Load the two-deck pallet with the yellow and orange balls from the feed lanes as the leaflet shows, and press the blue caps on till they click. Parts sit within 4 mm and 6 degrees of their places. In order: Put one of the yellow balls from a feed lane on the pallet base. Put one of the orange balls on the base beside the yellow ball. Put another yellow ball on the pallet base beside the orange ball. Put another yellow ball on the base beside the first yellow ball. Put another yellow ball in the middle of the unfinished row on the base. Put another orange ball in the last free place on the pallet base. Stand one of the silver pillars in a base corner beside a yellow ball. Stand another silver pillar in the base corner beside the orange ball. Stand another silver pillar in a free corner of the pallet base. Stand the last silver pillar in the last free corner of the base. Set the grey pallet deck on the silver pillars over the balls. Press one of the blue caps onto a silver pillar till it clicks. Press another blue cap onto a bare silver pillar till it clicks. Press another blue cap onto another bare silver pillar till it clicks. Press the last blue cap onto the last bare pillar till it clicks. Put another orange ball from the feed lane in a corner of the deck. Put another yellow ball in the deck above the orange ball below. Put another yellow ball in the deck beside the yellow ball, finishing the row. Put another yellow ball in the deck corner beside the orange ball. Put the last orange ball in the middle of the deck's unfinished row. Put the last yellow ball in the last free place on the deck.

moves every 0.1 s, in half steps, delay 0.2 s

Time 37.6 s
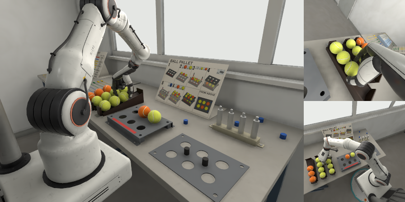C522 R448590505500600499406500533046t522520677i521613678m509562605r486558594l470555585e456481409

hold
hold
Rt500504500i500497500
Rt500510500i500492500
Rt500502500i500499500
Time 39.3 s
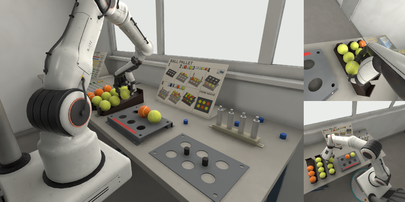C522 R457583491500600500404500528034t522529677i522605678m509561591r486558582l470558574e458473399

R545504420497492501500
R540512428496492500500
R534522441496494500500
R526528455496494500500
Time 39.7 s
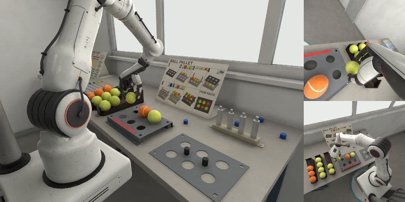C522 R467584474500600501403499523032t522530676i522605678m509563589r486560580l469559572e460469391

R516534470
R507534485498498499500
R503526492
R500518496t500506499i500493499r500501499
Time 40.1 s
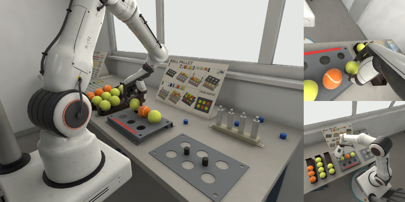C522 R471591468499600499402500520032t522531676i522604678m509563589r486560580l469559572e462469391

R499508497t500502500i500498500r500501500
Rt500499500i500501500r500499500
Rt500499500i500502500r500499500
Rt500498500i500502500
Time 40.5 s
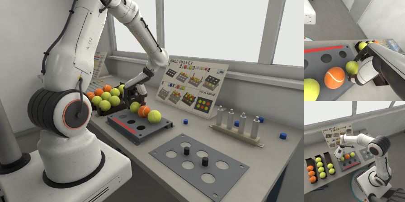C522 R471594467500600499402500520033t522530676i522605678m509563589r486560580l469559572e463471393

Rt500498500i500502500
Rt500494500i500505500m500499502r500500502l500499502
Rt500494500m500499508r500499505
Ri500502500m500499508l501498507
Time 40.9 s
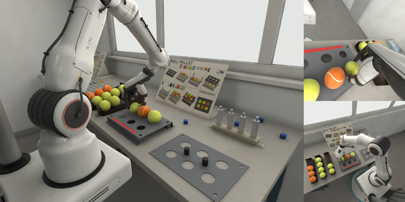C522 R471594467500600499402500520038t522526676i522609678m509563590r486560580l469559573e463471392

Rm500500509r500498509l501499505
Rm500500508l501497505
Rm500500506r499499506l501498504
Rl501499504
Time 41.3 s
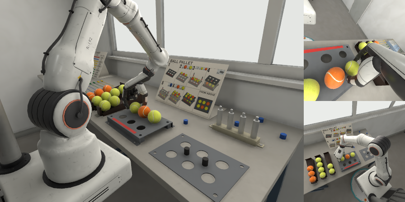C522 R471594467500600499402500520043t522522676i522611678m509562600r487557588l469557579e463471392

Rm500500502r500500503
Rl500501502
R499496497r500500501
R499482497
R498466499t500498500i500503500l500500501
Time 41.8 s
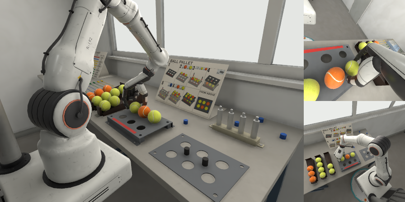C522 R471594467500600499402500520043t522522676i522611678m509562606r486557594l470555584e463471392

R486448508500502500500t500497500
R472438518500504500500
R449440537500506500500
R431452551500508500500
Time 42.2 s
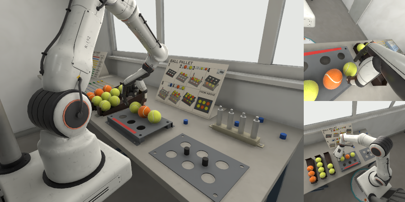C522 R470588468500600499402500520046t522520676i522613678m509562606r486557594l470555585e461469390

R421468559500508500500
R417482561502508501500
R418500560502508501500
R422516557503508502500
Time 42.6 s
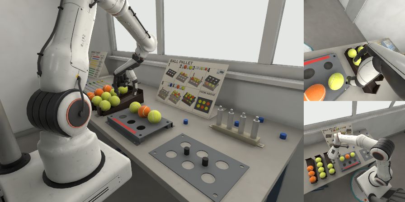C522 R453577480501600498404501526047t522519676i522613678m509562606r486557594l469555585e453467391

R439538545503508502500
R458554530503506502500
R479558515
R492550505503502502500
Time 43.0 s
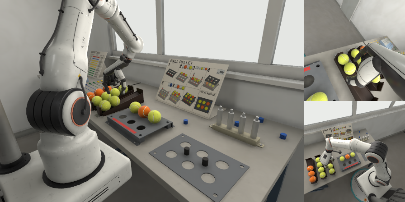C522 R438582492501600498405502532047t522519676i522614678m509562606r486557594l469555585e450471399

R498536499
R499524497
R501510498
R502502497
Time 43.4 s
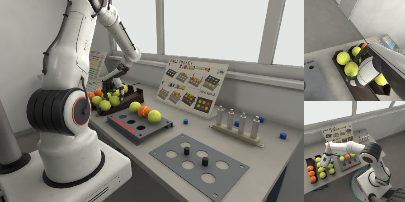C522 R436592493500600498406501533047t522519676i522614678m509562606r486557594l469555585e451474402

hold
hold
Rt500504500i500497500
Rt500510500i500492500
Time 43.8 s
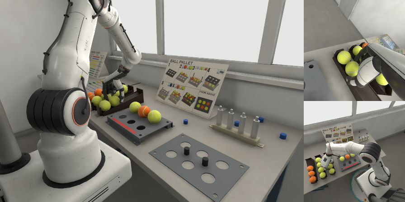C522 R436593493500600499406500533047t522519676i522614678m509562606r486557594l469555585e451474402

Rt500502500i500498500
Rt500504500i500498500m500500498r500500499l501500499
Rt500507499i500495499m500499495r500500496l501501496
Rt501509499i501492499
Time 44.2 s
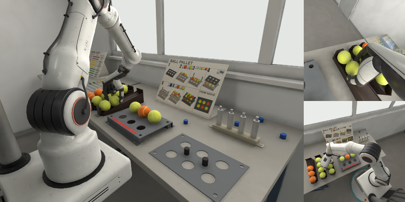C522 R436593493500600499406500533041t521524676i522610678m509562606r486557594l470555585e451474402

R499496497m500500495r500500496l501501496
R499482497t501510499i501490499m500500495r500500496l501501497
R503468492t500510499m500500496r500500496l501501497
R516460475t500510499i500490499m500500496r500501496l500501497
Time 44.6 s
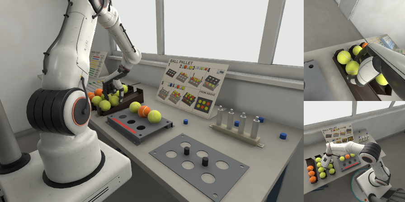C522 R436592493500600499406500533036t522527676i522607678m509561598r486557588l470557579e451474402

R531462451m500500496r500501496l500500497
R544468429m500500496r500501496l500501497
R551476414500498500500m500501496r500501496l500501497
R555486407t501510499i501490499l500501497
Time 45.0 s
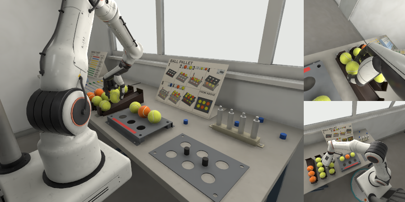C522 R442585484500600500406500533034t521528676i521606678m509561593r486558583l470558575e451468392

R556492406t501510499m500502498r499502498l500501498
R556496406
R558498407496498500500
R558500407r500502499
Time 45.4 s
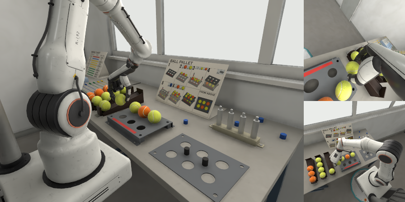C522 R454582465499600501405499532033t521530676i521604678m509564590r486559580l469559572e452462379

R556502406496498500500
R556504406
R555506407
R553512415496498500500
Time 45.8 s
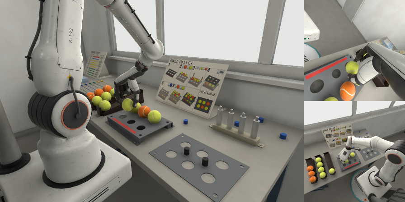C522 R467583445499600501405499532032t522530676i521604678m509564590r486561579l469560572e453459369

R548516424t500510498i501490498m500500499
R541520434
R532524445497498498500
R520530463
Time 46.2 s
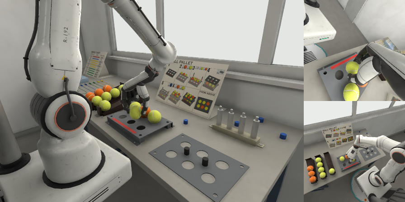C522 R477586428499600501405498531031t521531676i521603678m509564589r486561579l469560572e454459365

R511534479
R505528492
R502520497t501507499i501493499
Rt500502500i500498500
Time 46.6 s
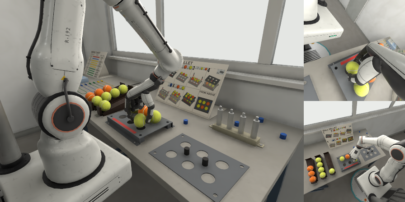C522 R481593423499600500405499530031t521531676i521602678m509564589r486561579l469560572e458460367

Rt500499500i500501500
Rt500499500i500501500
Rt500498500i500502500
Rt500498500i500502500
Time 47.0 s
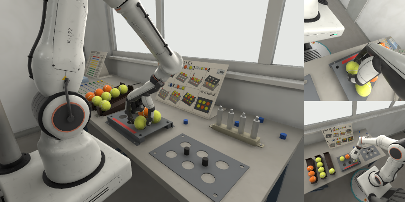C522 R481594423499600500405499530033t521529676i521604678m509564589r486561579l469560572e458460367

Rt500494500i500505500m500499503r500499502l500499502
Rt500494500i500506500m500499508
Ri500504500m500497510r500497508l501497507
Ri500501500m500499510r500498506l501498504
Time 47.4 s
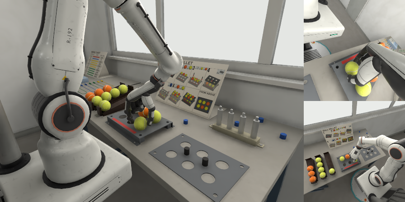C522 R481594423499600500405500530039t521525676i521609678m509563591r486560581l469559573e458460367

Rm500500508l501498507
Rr500500503l501499506
Rm500501503
Rr500500503
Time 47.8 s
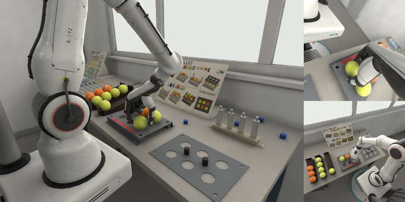C522 R481594423499600500405500530043t521522676i521611678m509561603r486558587l469556581e458460367

Rr500500503l500500501
Rr500500503
R498484499
R496468502t500497500i500502500r500499502
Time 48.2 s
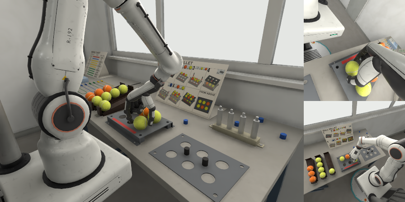C522 R481594423499600500405500530043t521522676i521611678m509562605r486558592l469555584e458460367

R487452513i500503500
R472440530500502500500
R454438547500504500500
R440444562499506502500
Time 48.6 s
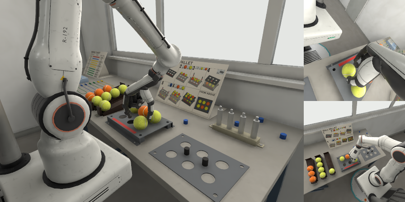C522 R478584426500600500405500531047t521519676i521613678m509562605r486557594l469555584e452458363

R433452569499506502500
R431458573502506501500
R430464574502506501500
R429466576503506502500
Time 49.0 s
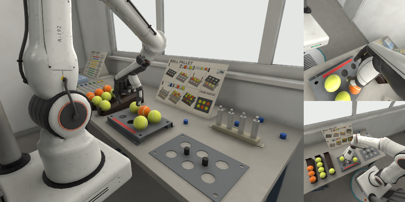C522 R463573441501600499406501535047t521519676i521614678m509562605r486557594l469555584e446457361

R429470576503506502500
R427476575503506502500
R426486577503506502500
R425494578505506503500
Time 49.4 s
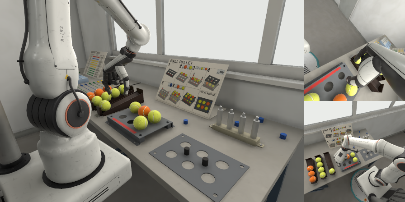C522 R447567458501600498408502539047t521519676i521614678m509562605r486557594l469555584e445457365

R428512578505506503500
R435532570503506502500
R443558561503506502500
R456576548505506503500
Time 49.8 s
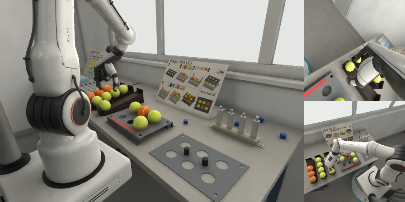C522 R431569474501600497409502542047t521519676i521614678m509562605r486557594l469555584e444460376

R473580528
R487578513506504501500
R495570504
R500554500
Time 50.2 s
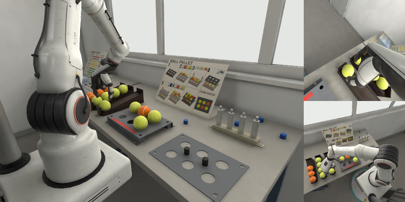C522 R424586482500600498411501545047t521519676i521614678m509562605r486557594l469555584e444465388

R503538499
R501526498
R501512498
hold
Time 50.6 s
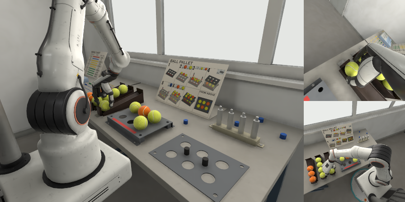C522 R424595483500600499411500546047t521519676i521614678m509562605r486557594l469555584e445467392

hold
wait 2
Rt500504500i500497500
Rt500510500i500492500
Rt500502500i500498500
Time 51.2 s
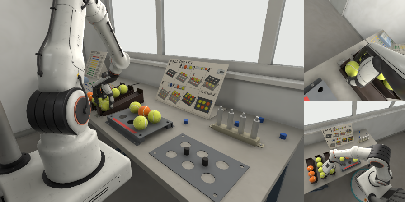C522 R424596483500600500411500546047t521519676i521614678m509562605r486557594l469555584e445467393

Rt501504500i501498500m500500499r500500498l501500499
Rt501506499i501495499m500499495r500500496l501501496
Rt501509499i501493499r500500496
R501496498m500500495r500500496l501501496
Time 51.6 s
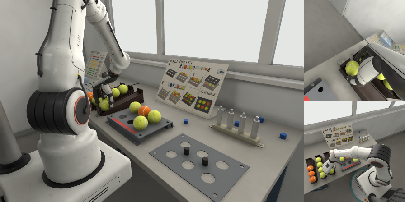C522 R424596483500600500411500546040t521524676i522609678m509562605r486557593l470555584e445467393

R501482498t500510499i500491499m500500495r500500496l501501497
R503466495r500500496l501501497
R507448488500498500500t500510499i500490499m500500496r499501496l500501497
R518436478500494500500t501510499m500500496r499501496l500500497
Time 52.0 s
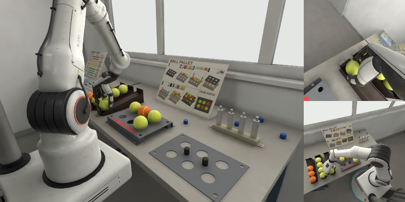C522 R424595483500600500411500546037t521526676i522608677m509562598r486557588l470557579e445467392

R538436458498492499500m500500496r500501496l500501497
R557446439497490501500i501491499m500501496r500501497l500501497
R568466429497488501500
R574480423497488501500m500502498r499502498l500501498
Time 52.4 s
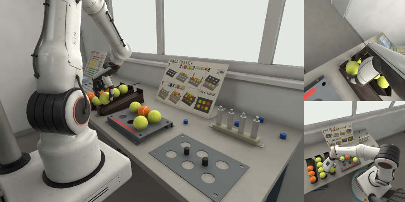C522 R429583478500600500410500543035t521528676i521606677m509562593r486558583l470558575e445462383

R573492421496488500500
R576500420496486500500t500510499i501490499m500501499r499502499
R575508422497486498500
R573514425497488498500
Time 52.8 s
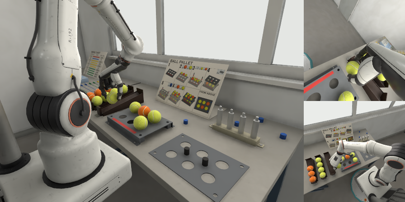C522 R446578460499600501406499533035t521529676i521605677m509564589r486560580l469559572e448459371

R566520428494488499500
R559528435494488499500
R547536451497490498500
R535544463497494498500
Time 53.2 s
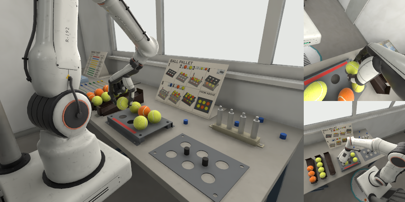C522 R461581445499600501403499525033t521530677i521604678m509564589r485560580l469560572e451459369

R519544477497496498500
R510540487
R503530495498498499500
R499520497t500506499i501494499r500501499
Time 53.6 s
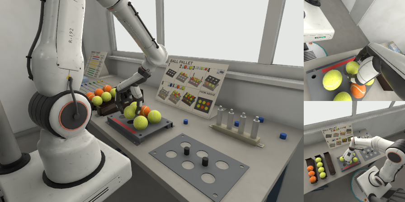C522 R468590438499600500402499521033t521530677i521604678m509564589r485560580l469560572e456461373

Rt500502500i500498500
Rt500499500i500501500r500499500
R501498498t500499500i500502500r500499500
Rt500498500i500502500
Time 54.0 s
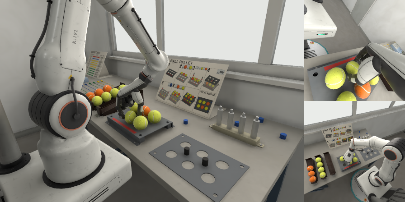C522 R468594438499600499402500520033t521529677i521604678m509564589r486561579l469560572e457461374

Rt500498500i500502500
Rt500494500i500505500m500499502r500500502l500499502
Rm500499508r500499505l501496504
Rm500497511l500499506
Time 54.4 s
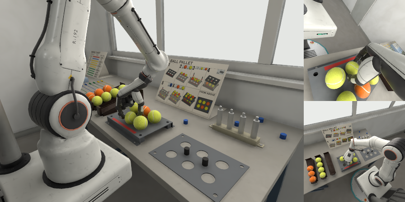C522 R468594438499600499402500520038t521527677i521607678m509564589r486560580l469559572e457461374

Rm500498510r500498509l502497506
Rm500500507l501499507
Rm500501504r500499506l501499506
Rm500501503r500500503l500500503
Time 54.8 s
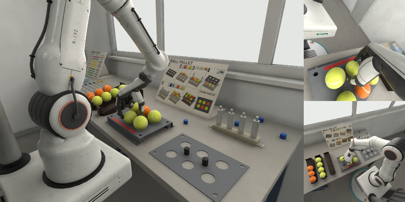C522 R468594438500600499402500520042t521522677i521611678m509561602r486557589l470556580e457461374

Rr500500502l500500502
hold
R498496499r500500501
R498486499
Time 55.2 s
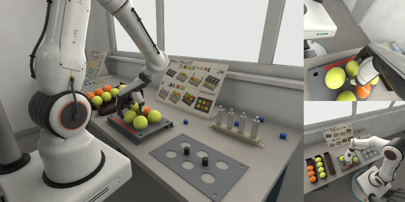C522 R468594438499600499402500520043t521522677i521611678m509562605r486557593l469555585e457461374

R499472502t500497500i500502500
R491456518500502500500
R481450538500506500500i500502500
R470454559500508500500
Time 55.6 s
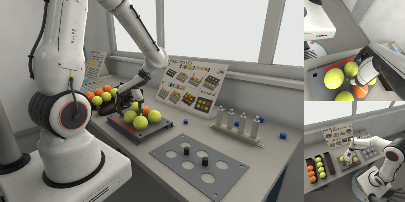C522 R467588440500600499402500521046t521520677i521612678m509562605r486557594l469555585e455460372

R461460575500510500500
R457466584500512500500
R455470587502512501500
R454476589503512502500
